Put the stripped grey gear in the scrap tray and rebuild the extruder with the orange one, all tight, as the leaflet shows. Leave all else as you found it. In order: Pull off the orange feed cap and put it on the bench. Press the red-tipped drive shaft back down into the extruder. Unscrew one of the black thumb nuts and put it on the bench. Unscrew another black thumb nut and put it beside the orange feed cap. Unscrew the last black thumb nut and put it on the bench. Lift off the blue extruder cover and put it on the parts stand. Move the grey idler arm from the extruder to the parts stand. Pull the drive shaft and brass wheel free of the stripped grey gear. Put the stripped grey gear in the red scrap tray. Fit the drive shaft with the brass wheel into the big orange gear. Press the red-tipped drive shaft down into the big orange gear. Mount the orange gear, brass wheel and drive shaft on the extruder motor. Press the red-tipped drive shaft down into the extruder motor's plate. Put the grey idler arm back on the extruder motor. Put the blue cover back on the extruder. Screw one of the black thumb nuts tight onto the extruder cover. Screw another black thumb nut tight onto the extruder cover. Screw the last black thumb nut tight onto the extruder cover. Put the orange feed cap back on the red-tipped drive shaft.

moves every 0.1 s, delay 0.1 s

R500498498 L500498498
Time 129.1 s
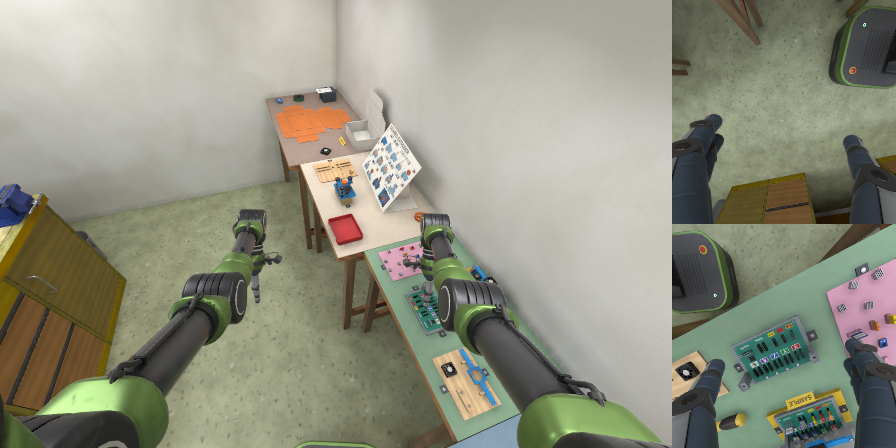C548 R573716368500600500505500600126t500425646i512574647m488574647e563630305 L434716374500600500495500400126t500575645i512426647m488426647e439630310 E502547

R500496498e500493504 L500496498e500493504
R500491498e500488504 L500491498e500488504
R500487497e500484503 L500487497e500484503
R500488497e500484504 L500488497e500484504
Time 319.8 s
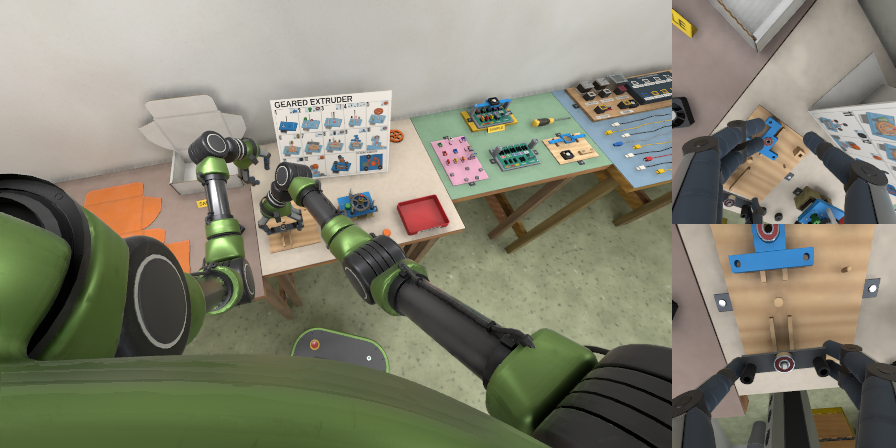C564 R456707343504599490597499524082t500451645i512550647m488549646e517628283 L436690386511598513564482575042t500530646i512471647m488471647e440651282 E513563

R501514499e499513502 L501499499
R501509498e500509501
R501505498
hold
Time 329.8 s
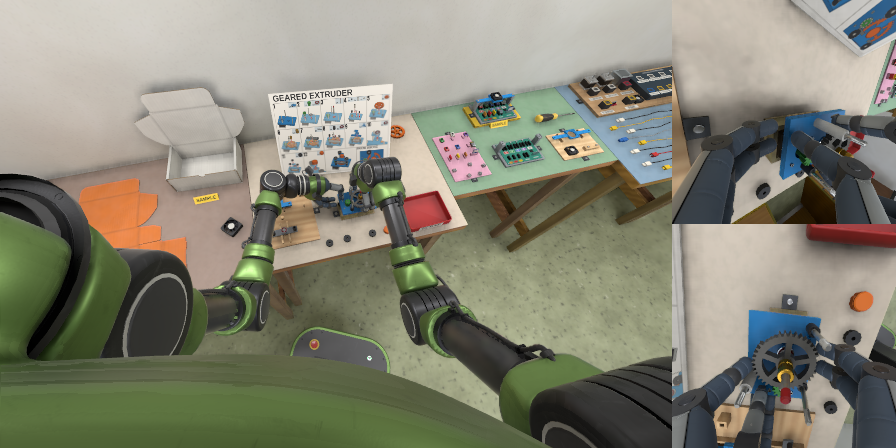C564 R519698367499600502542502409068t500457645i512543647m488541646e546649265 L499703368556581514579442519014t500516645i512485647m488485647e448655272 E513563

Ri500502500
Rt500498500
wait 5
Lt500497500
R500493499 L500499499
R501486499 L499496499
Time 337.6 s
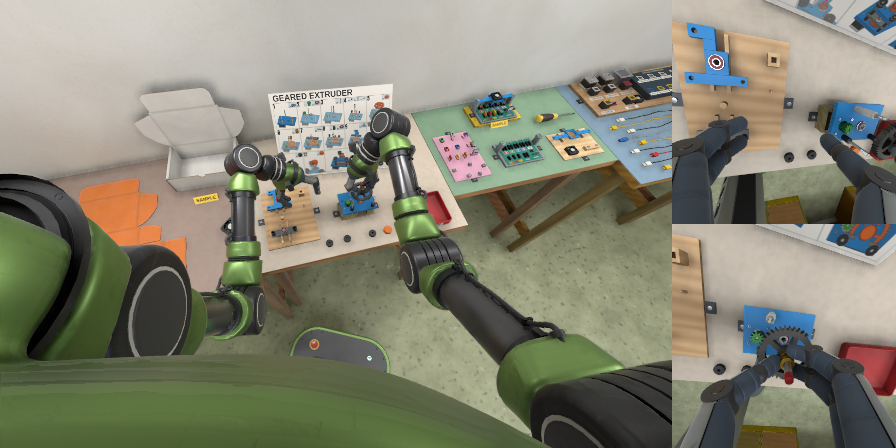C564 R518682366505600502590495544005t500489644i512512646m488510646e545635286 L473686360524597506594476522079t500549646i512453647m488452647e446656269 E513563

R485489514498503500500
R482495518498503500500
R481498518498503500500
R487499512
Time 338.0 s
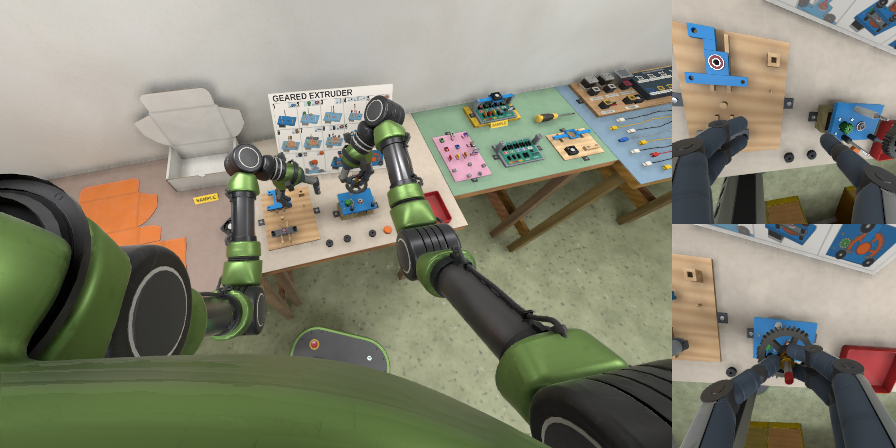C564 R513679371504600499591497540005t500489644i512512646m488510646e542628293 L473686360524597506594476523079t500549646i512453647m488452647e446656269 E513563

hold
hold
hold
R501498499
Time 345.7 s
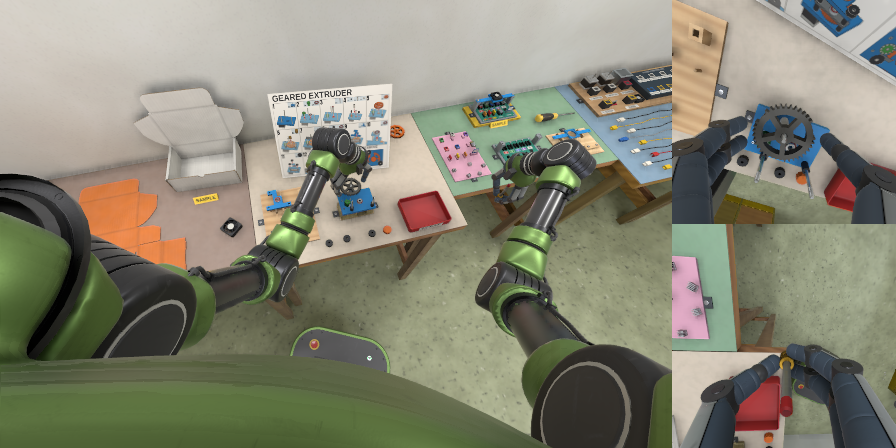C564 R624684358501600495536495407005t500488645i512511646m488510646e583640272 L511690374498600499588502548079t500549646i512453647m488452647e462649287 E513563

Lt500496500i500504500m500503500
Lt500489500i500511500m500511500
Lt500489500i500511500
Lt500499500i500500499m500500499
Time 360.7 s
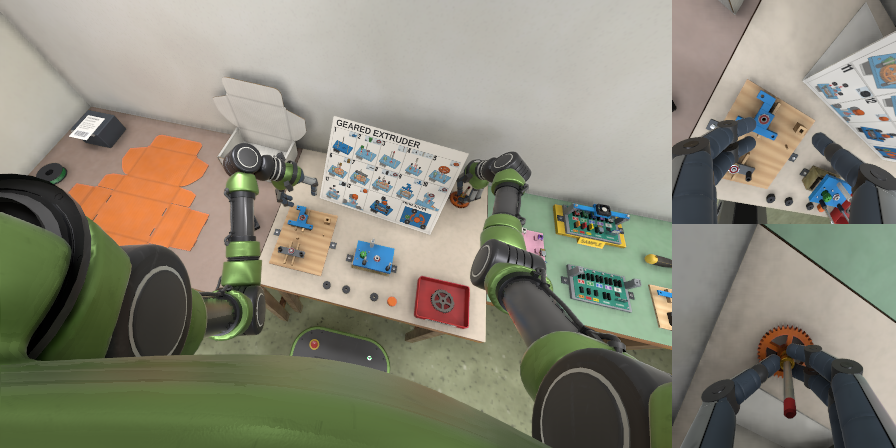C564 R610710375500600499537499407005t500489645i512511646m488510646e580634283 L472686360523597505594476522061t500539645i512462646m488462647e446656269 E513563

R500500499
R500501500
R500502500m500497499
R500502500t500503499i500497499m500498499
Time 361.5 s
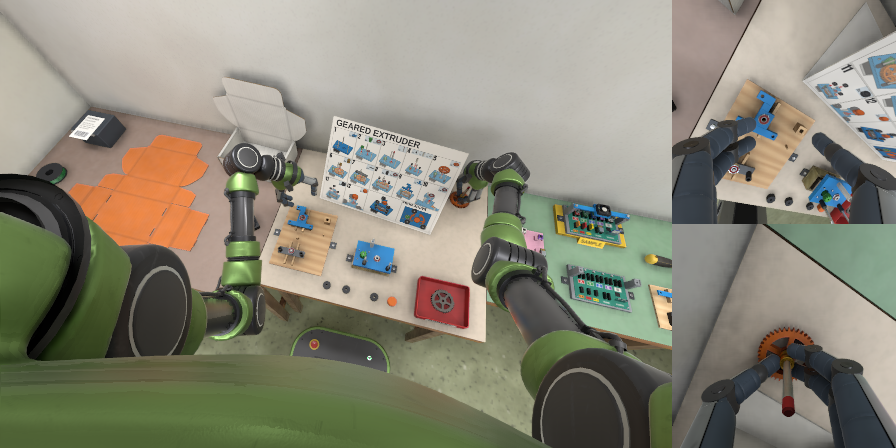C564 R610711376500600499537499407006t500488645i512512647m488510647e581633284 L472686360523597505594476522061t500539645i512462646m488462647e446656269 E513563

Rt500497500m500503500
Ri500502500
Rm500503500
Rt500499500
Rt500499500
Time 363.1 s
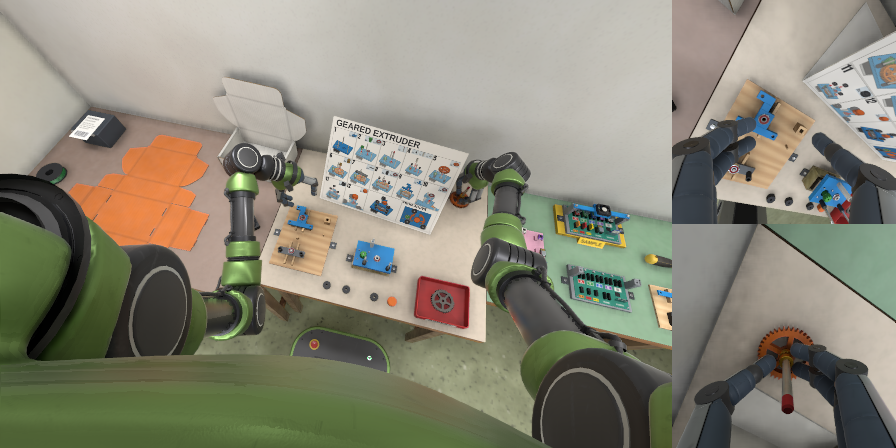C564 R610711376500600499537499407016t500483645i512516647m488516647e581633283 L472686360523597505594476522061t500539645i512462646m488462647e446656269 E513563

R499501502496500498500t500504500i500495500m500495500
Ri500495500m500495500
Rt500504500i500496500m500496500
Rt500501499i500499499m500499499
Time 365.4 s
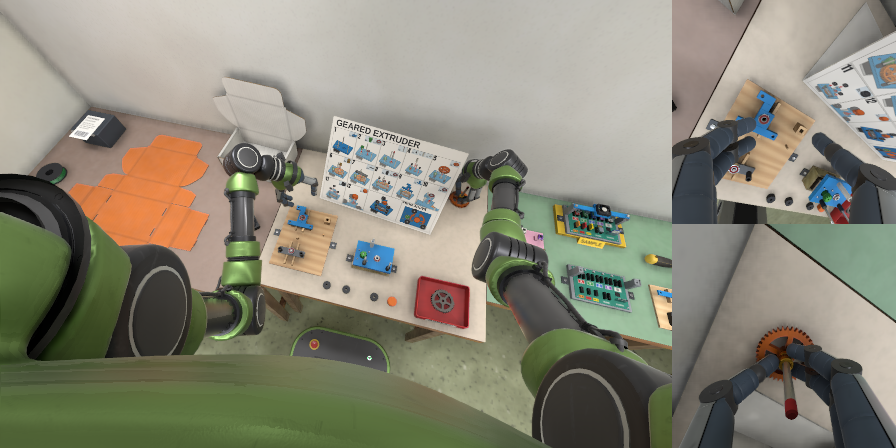C564 R610711376502600495536495407009t500486645i512512647m488512647e581631286 L472686360523597505594476522061t500539645i512462646m488462647e446656269 E513563

Rt500498500i500503500m500503500
Ri500502500m500502500
hold
Rm500501500
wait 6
R500488499502500501500
R500477499504500502500
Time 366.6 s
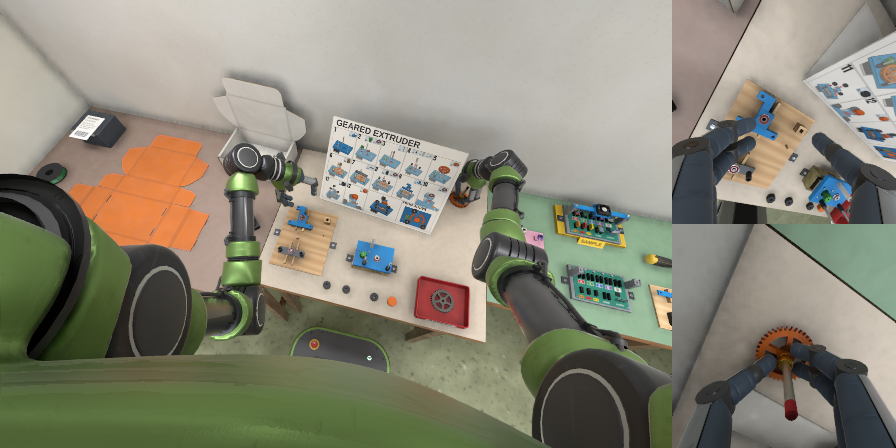C564 R610711376502600495536495407015t500483645i512516647m488516647e581631286 L472686360523597505594476522061t500539645i512462646m488462647e446656269 E513563

R500467498508500503500
R500463497512500505500
R500462496514500506500
R502464494515500506500
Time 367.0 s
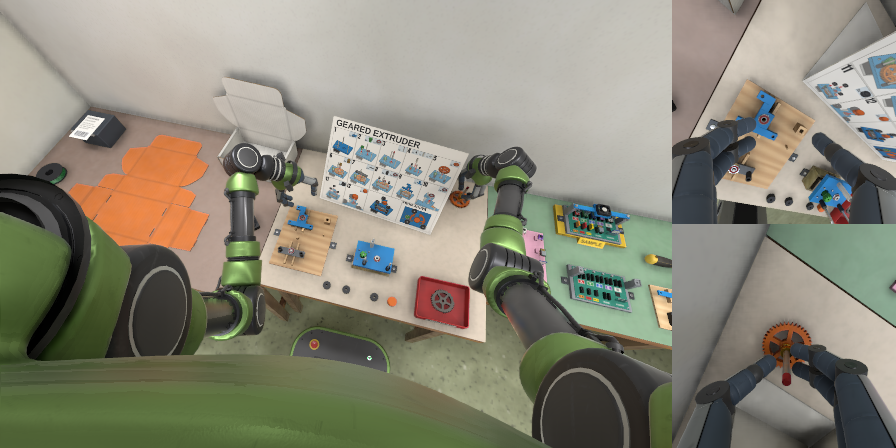C564 R610701376498600505536505407015t500483645i512516647m488516647e579638278 L472686360523597505594476522061t500539645i512462646m488462647e446656269 E513563

R503473488513500505500
R505485483511500505500
R504497483509499504500
R504504486506500503500
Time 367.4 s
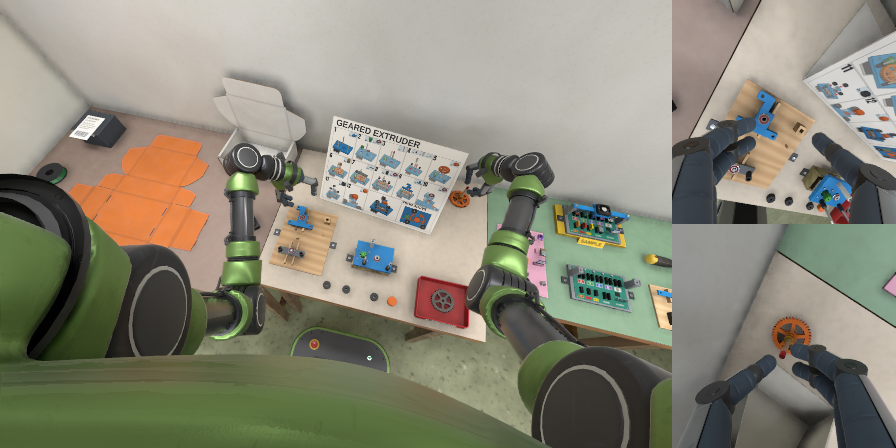C564 R611693373492598520536521409015t500483645i512516647m488516647e578643269 L472686360523597505594476522061t500539645i512462646m488462647e446656269 E513563

R502507492
R501508496502500501500
R500507498
R500508498
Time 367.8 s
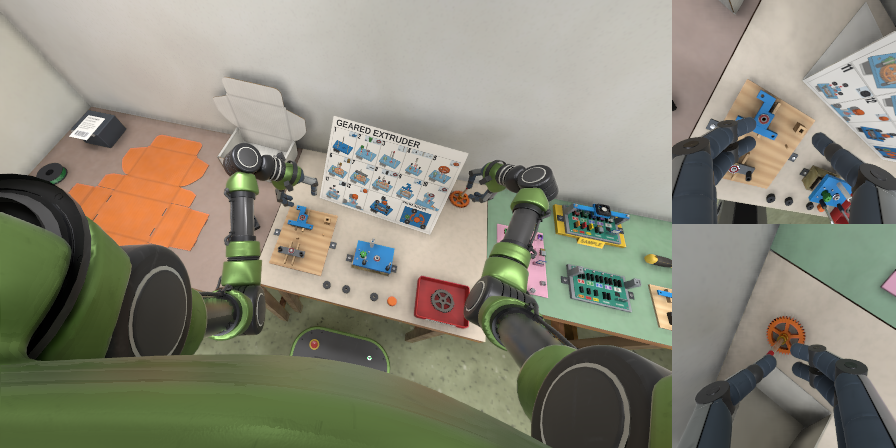C564 R611695371490597524535526410015t500483645i512516647m488516647e578645267 L472686360523597505594476522061t500539645i512462646m488462647e446656269 E513563

R500509498
R500509498
R500509498
R500511497
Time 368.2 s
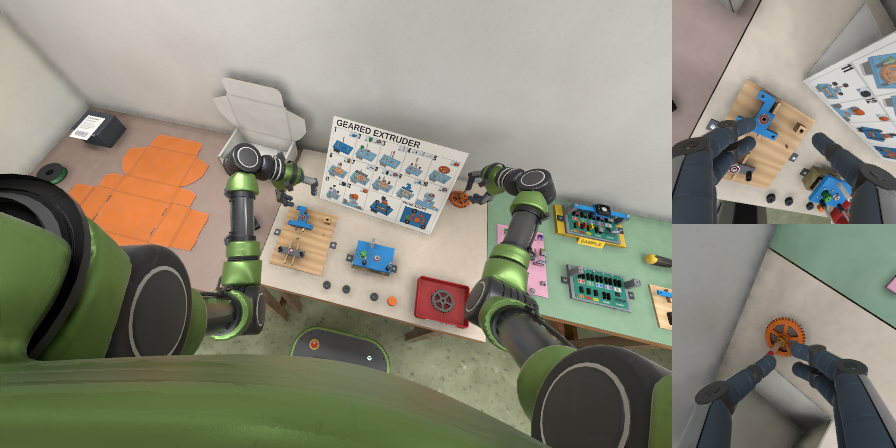C564 R612697370490596525536527411016t500483645i512516647m488516647e578645267 L472686360523597505594476522061t500539645i512462646m488462647e446656269 E513563

R500513497t500500501
R500513497t500501501
R499510498
hold
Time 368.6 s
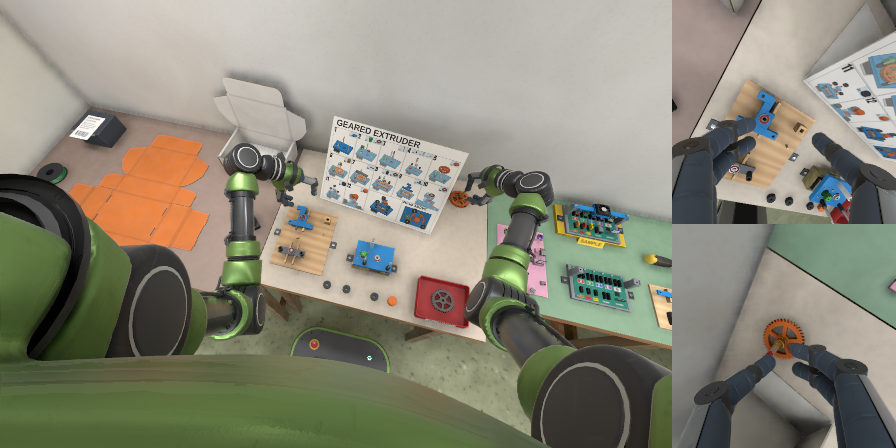C564 R612699371490596526536528411017t500482645i512516647m488516647e579645267 L472686360523597505594476522061t500539645i512462646m488462647e446656270 E513563

R499510498
Rt500502500
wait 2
R499511497
R499512497t500502501
R499513497
Rt500503501
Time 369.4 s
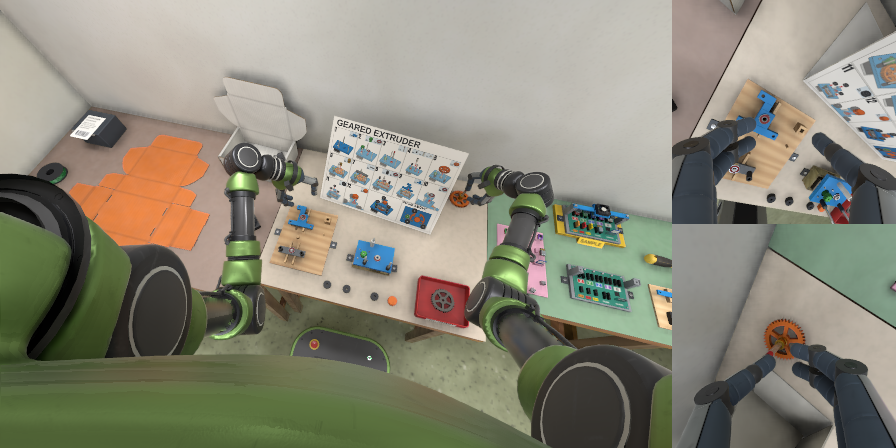C564 R612699371490596527536529411016t500482645i512516647m488516647e579645267 L472686361524597505594476522061t500539645i512462646m488462647e446656270 E513563

hold
hold
R499511497t500503500
R499509497
R499507497
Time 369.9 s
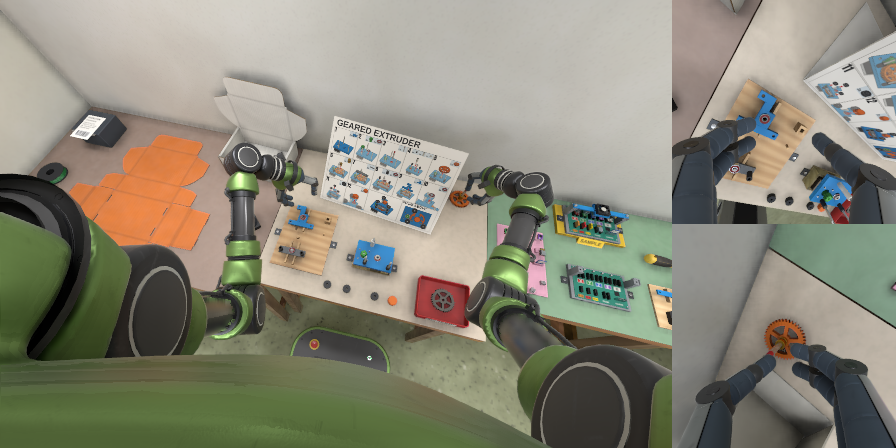C564 R613699371490596527535529411016t500483646i512516647m488516647e579645267 L472686361524597505594476522061t500539645i512462646m488462647e446656270 E513563

R499505498
R499503498
R499501498
R499499498
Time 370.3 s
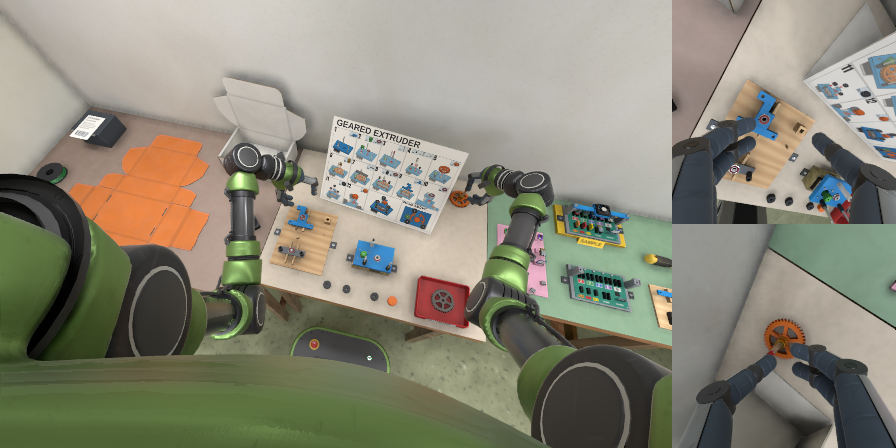C564 R612699371490596526535528411015t500483646i512516647m488516647e579645267 L472686360523597505594476522061t500539645i512462646m488462647e446656270 E513563

R499497499
R499495499
R499493501498500499500t500500499i500501500m500501500
R496492509495500498500t500498500
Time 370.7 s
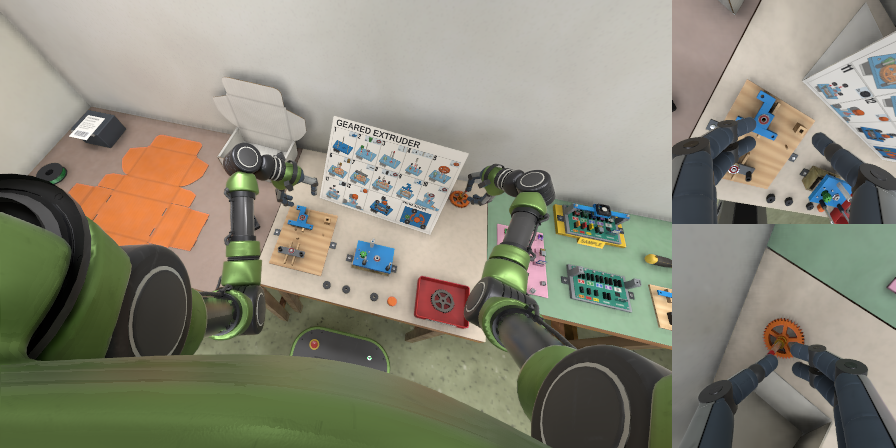C564 R612698370490596525536527410014t500485646i512516647m488516647e578645267 L472685360523597505594476522061t500539645i512462646m488462647e445656269 E513563

R493494518491500496500
R492504520487500495500t500498500
R494516515485500494500
R497525508485500494500
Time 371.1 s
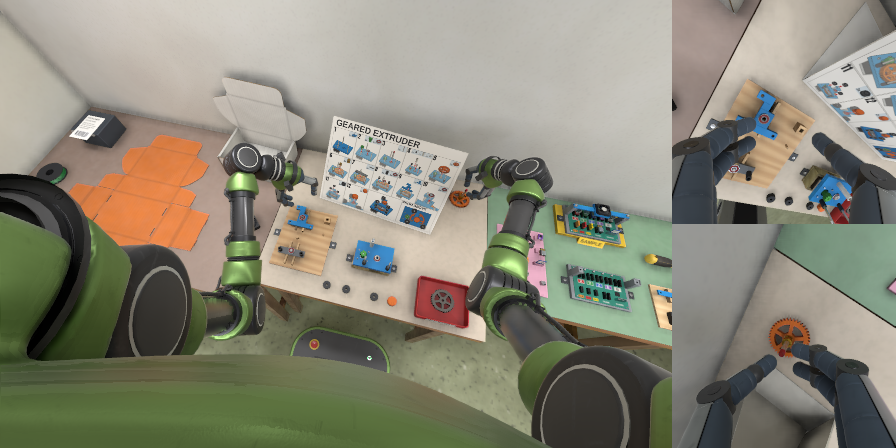C564 R610698375494599514536515408016t500483646i512516647m488517647e579639276 L472685360523597505594476522061t500539645i512462646m488462647e446656269 E513563

R498528503486500494500
R499528500488500494500
R499526499491500495500
R499518498
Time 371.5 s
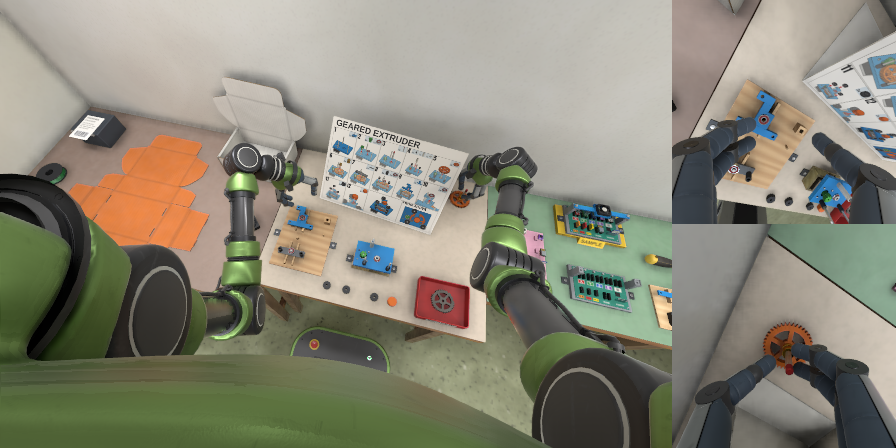C564 R610706376499600500537500407017t500483645i512516647m488517647e580634283 L472685360523597505595476522061t500539645i512462646m488462647e446656269 E513563

hold
hold
R499500499t500504500i500495500m500495500
Rt500505500
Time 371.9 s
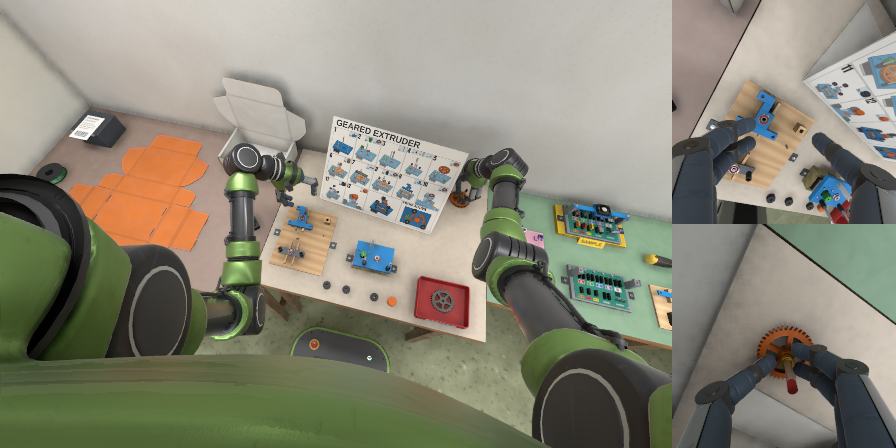C564 R610711376502600495537495407017t500483645i512516647m488517647e581631286 L472686360523597505594476522061t500539645i512462646m488462647e446656269 E513563

Ri500495500m500495500
R500499499t500505500i500494500m500494500
Rt500505500i500494500m500494500
Rt500501499i500498499m500498499
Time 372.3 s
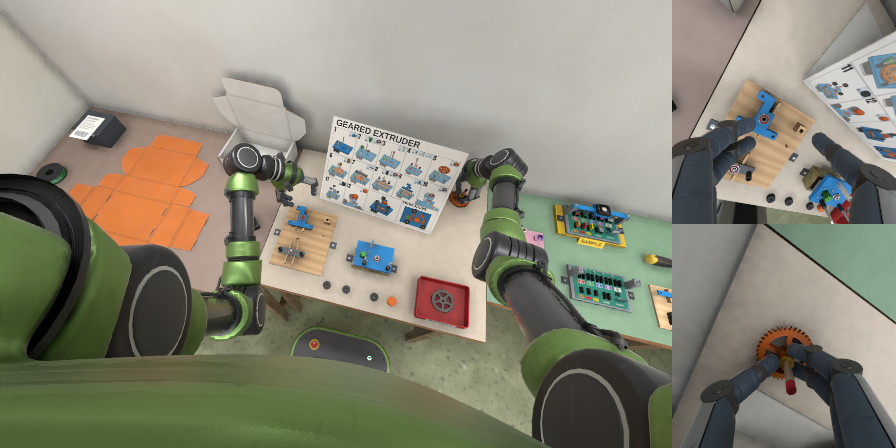C564 R610711376502600495537495407008t500487646i512512647m488512647e581631286 L472686360523597505594476522061t500539645i512462646m488462647e446656269 E513563

Rt500504498i500497498m500496498
Rt500506496i500496497m500495497
Rt500507497m500496498
Ri500495498m500495498
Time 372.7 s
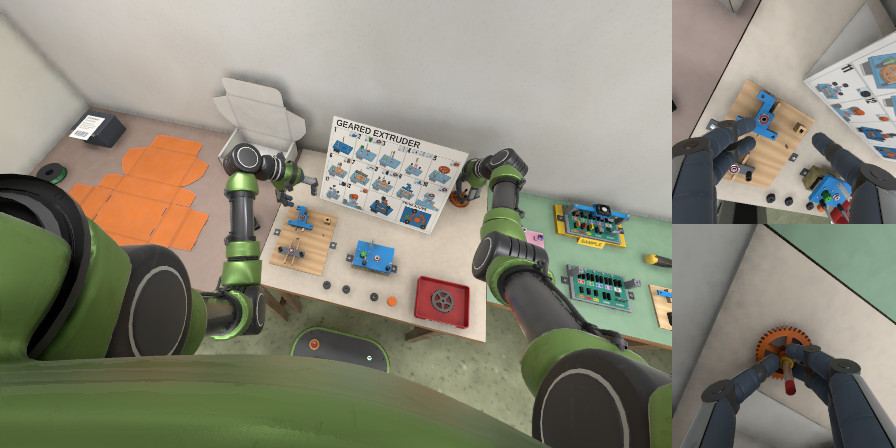C564 R610711376502600495537495407005t500488645i512510647m488510647e581631286 L472686360523597505594476522061t500539645i512462646m488462647e446656269 E513563

hold
hold
hold
hold
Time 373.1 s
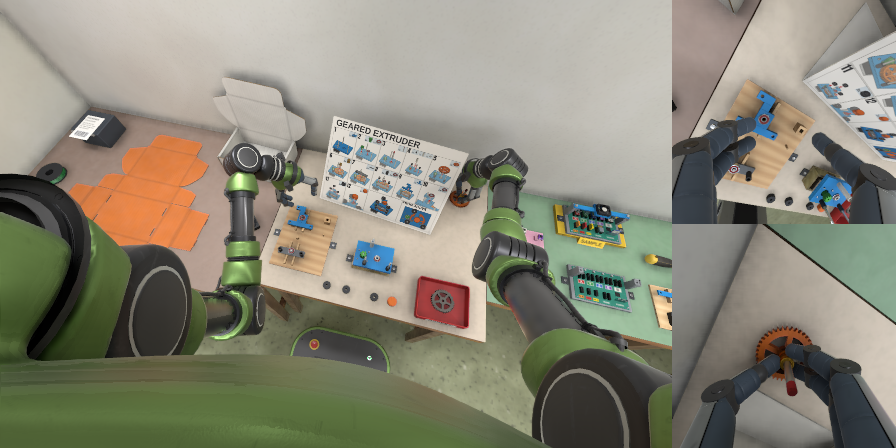C564 R610711376502600495537495407005t500488645i512510646m488511647e581631286 L472686360523597505594476522061t500539645i512462646m488462647e446656269 E513563

R499498499
R499494499
R499489499
R500484499
R500481498
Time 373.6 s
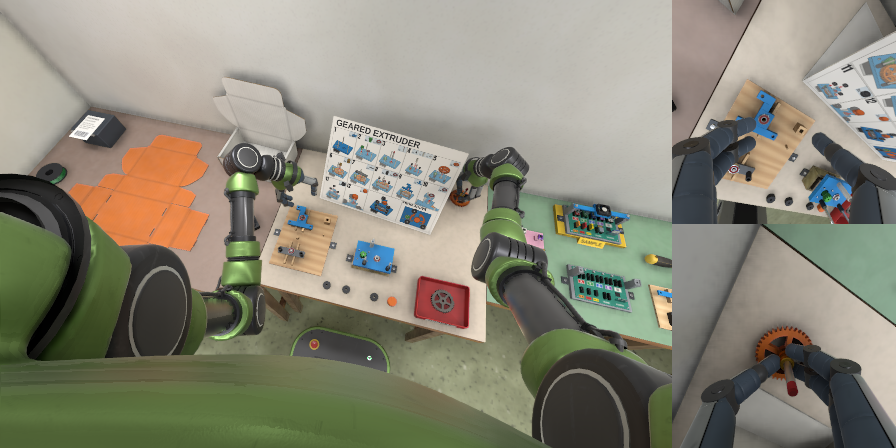C564 R610708376502600495537495407005t500488645i512510646m488511647e580632285 L472686360523597505594476522061t500539645i512462646m488462647e446656269 E513563

R500485498
hold
R499496499
hold
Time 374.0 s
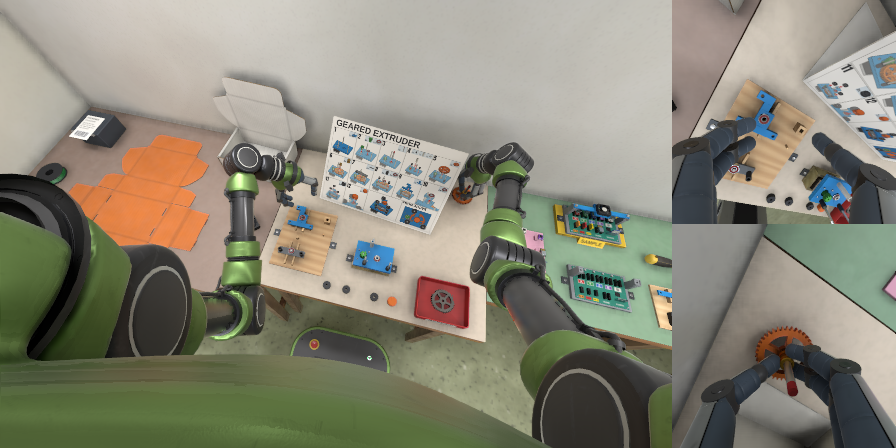C564 R610705376502600495537495407005t500488645i512510646m488511647e580633284 L472686360523597505594476522061t500539645i512462646m488462647e446656269 E513563

hold
hold
R507492492500499500500
R515484485500497500500
R520475476499492500500
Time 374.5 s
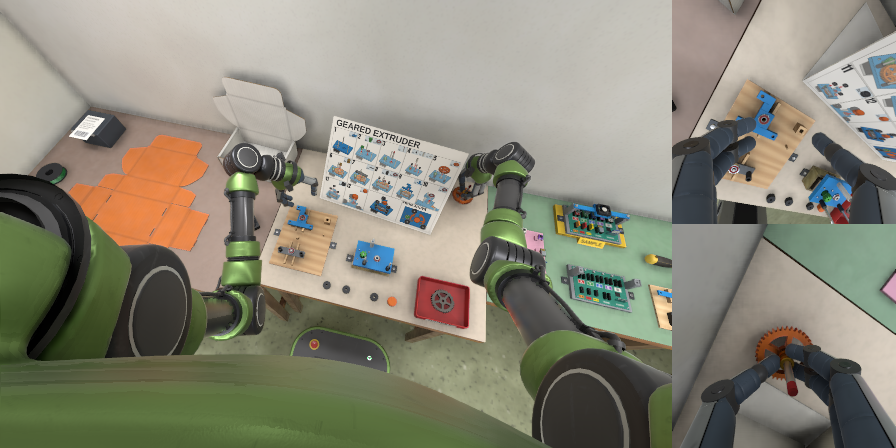C564 R611703374502600495538495408005t500488645i512510646m488511647e580634283 L472686360523597505594476522061t500539645i512462646m488462647e446656269 E513563

R520469469499487501500
R515464465499482501500
R511461462499479501500
R507461464498479500500
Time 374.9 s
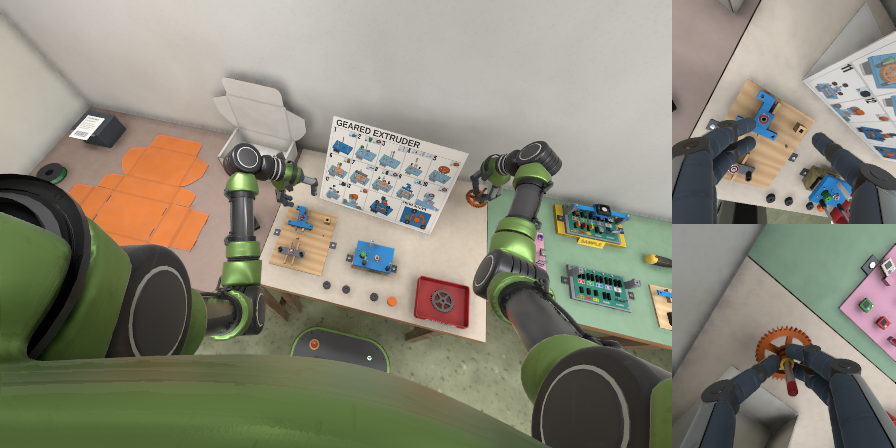C564 R617692364502600495553495416005t500488645i512510646m488511647e582638276 L472686360523597505594476522061t500539645i512462646m488462647e445656269 E513563

R506466467498482500500
R504477478498488500500
R502488488499494501500
hold
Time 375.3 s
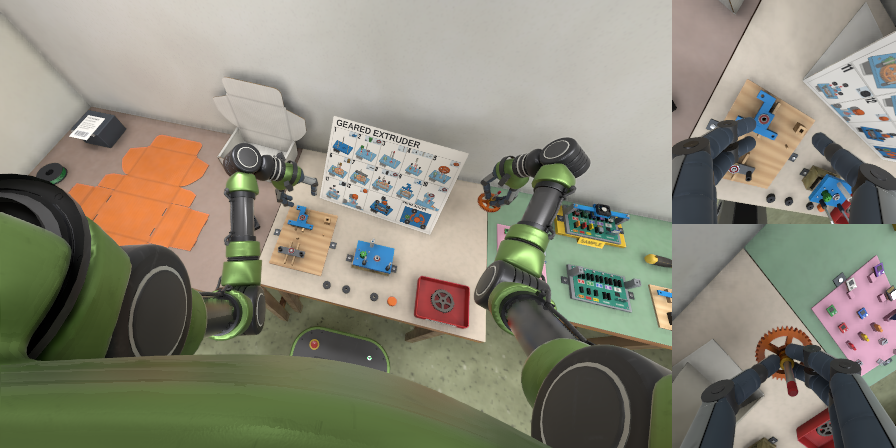C564 R619684356503600494566493425005t500488645i512510646m488511647e583639273 L472686360523597505594476522061t500539645i512462646m488462647e446656269 E513563

hold
hold
B499500499
B495504492
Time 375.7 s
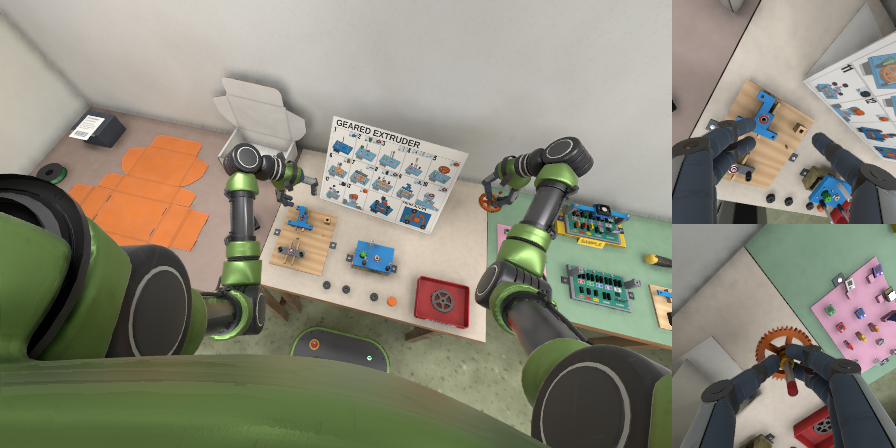C564 R619683356503600494567494426005t500488645i512510646m488511647e583639273 L472686360523597505594476522061t500539645i512462646m488462647e445656269 E513563

R499499498 B487512479
B477521463
B468529450
B461536439
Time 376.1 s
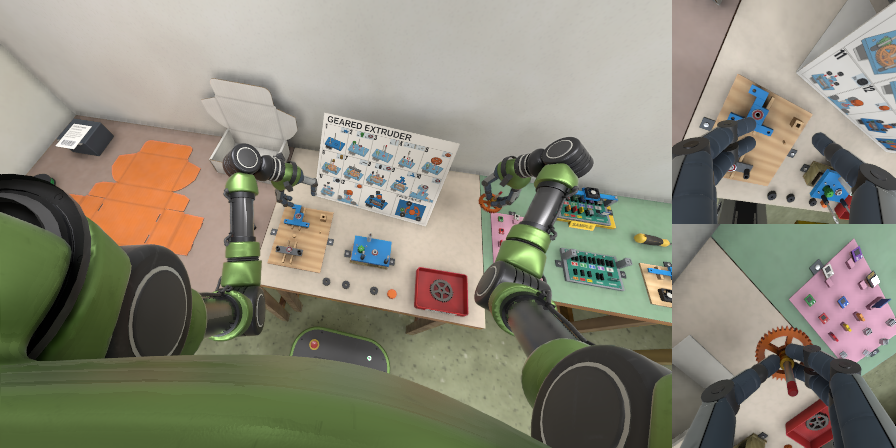C564 R617684354502600493567494426005t500488645i512510646m488511647e581640271 L471686359523597505595476522061t500539645i512462646m488462647e444656267 E513563

B457541431
Rm500494497 B455543426
B455544425
L500501502 B457542428
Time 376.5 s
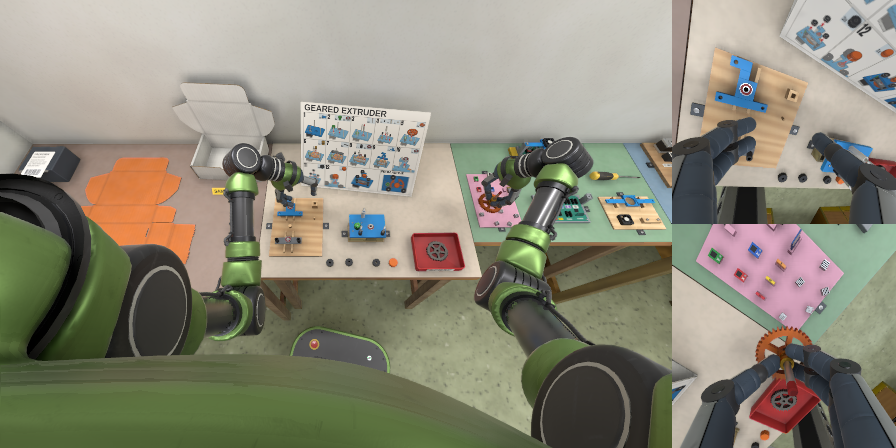C564 R618683356503600494567494426005t500488645i512510646m488510646e583639274 L472685360523597506594476522061t500539645i512462646m488462647e445656270 E513563

B461538435
B467531445
B474524457
B483516471
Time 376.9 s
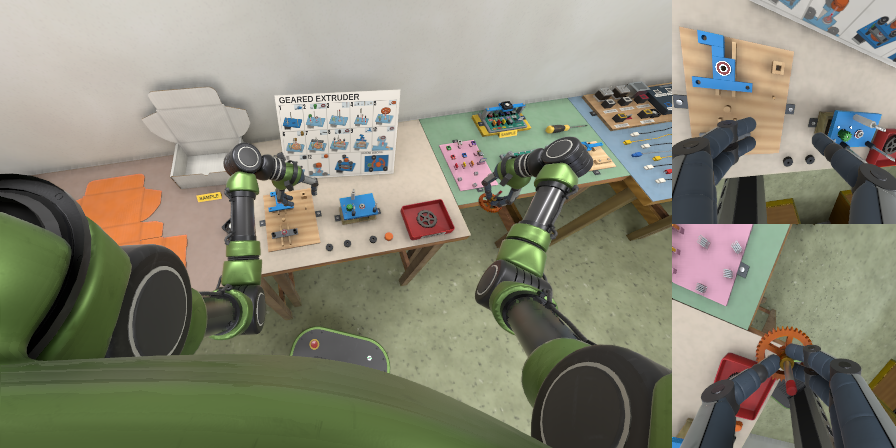C564 R619683356503600494566494426005t500488645i512510646m488510646e585639275 L472685361524597506594476522061t500539645i512462646m488462647e447656271 E513563

B492507487
hold
hold
hold
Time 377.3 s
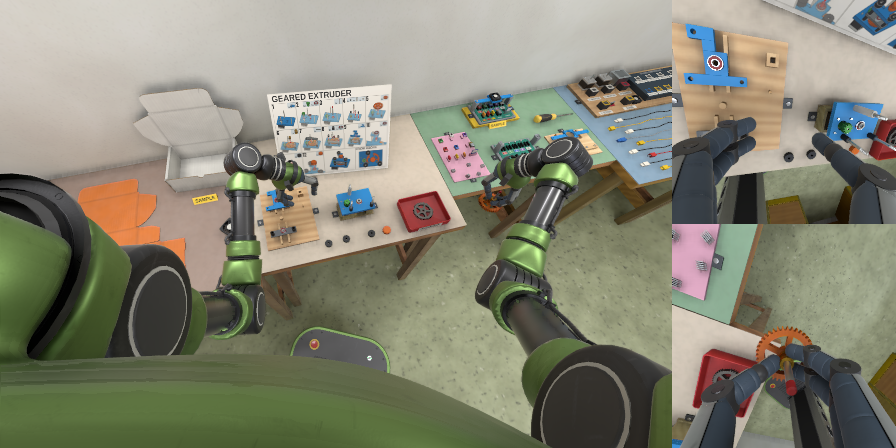C564 R619684356503600494567494426005t500488645i512510646m488510646e583639273 L472686360523597505595476522061t500539645i512462646m488462647e446656269 E513563

hold
hold
hold
hold
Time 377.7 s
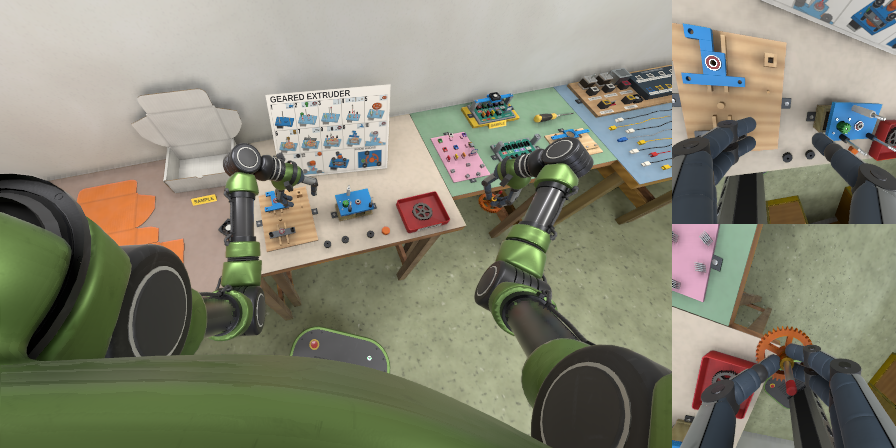C564 R618683355503600494567494426005t500488645i512510646m488510646e583640273 L472685360523597506594476522061t500539645i512462646m488462647e445656269 E513563

hold
hold
hold
hold
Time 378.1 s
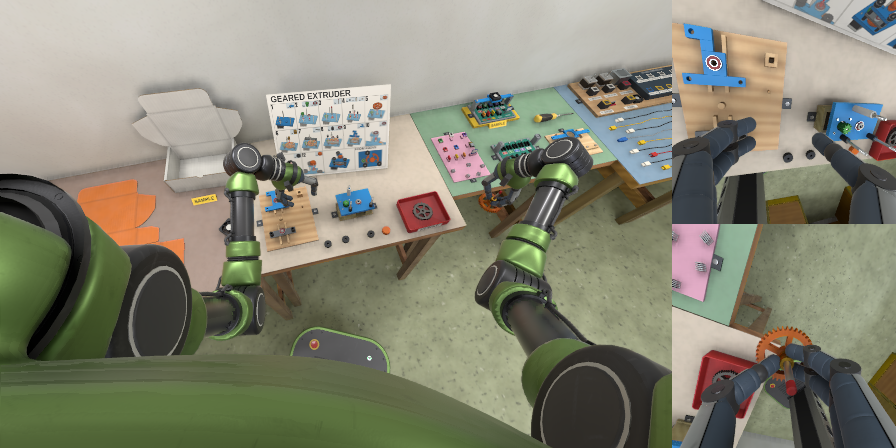C564 R618684356503600494567494426005t500488645i512510646m488510646e583639273 L472686360523597505595476522061t500539645i512462646m488462647e445656269 E513563

hold
R486498500500495500500
R471497502501490500500
R452496504501484500500
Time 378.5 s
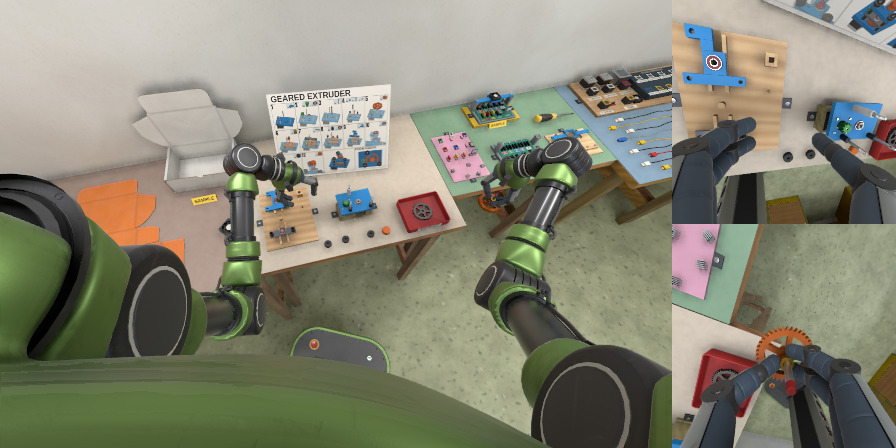C564 R617683356503600494568494427005t500488645i512510646m488510646e583640273 L472685360523597505594476522061t500539645i512462646m488462647e445656269 E513563

R440495504501479501500
R432495504501477501500
R430495504501476501500
R429495504501476500500
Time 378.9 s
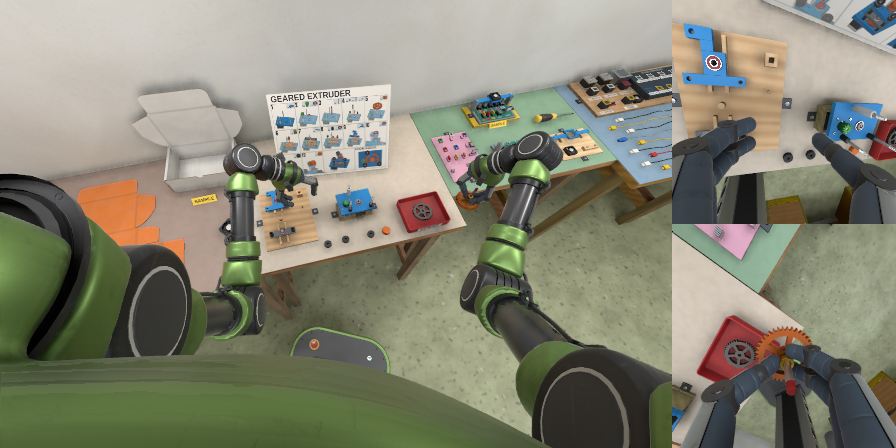C564 R598682358504600496583495445005t500488645i512510646m488510646e576642273 L472686360523597505595476522061t500539645i512462646m488462647e446656269 E513563

R429495505501475500500
R430495505501475501500
R430495505500475501500
R430495504500476501500
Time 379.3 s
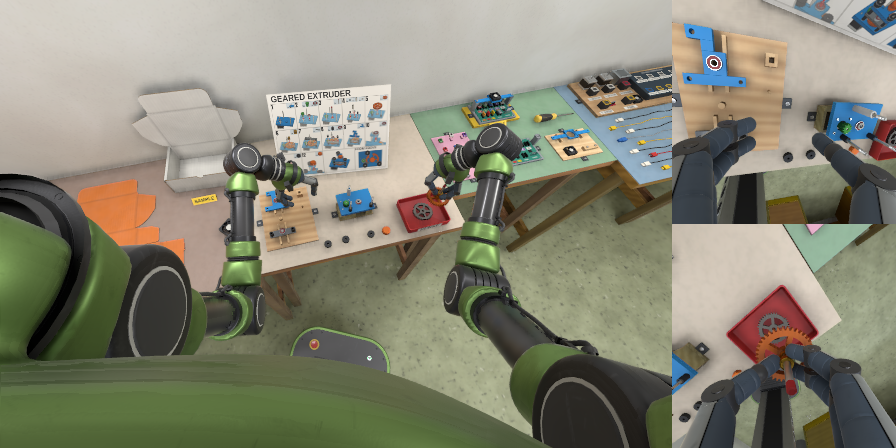C564 R575681360505600498595495470005t500488645i512510646m488510646e568643274 L472686360523597505595476522061t500539645i512462646m488462647e446656269 E513563

R430495505501476500500
R431495504501476500500
R433496504501476500500
R436498504500477500500
